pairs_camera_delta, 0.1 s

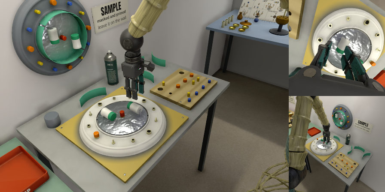R -39 -19 976, 3 81 59, -52 52 -68, 39. Base. Camera 691, -3 -81 -59

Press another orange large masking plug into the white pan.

position x=+37 y=-24 z=+29 rotation rx=+0.2 ry=+0.2 rz=-0.2 | base forward=+0 left=+0 turn_left=+0.0
